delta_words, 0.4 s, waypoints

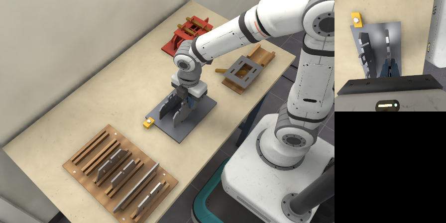R 74 848 568, 7 100 -5, 75 -8 -65, 5. Camera 928, 0 85 53, 100 0 0

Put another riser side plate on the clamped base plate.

R left 1 down 8 tipleft 1 close 5
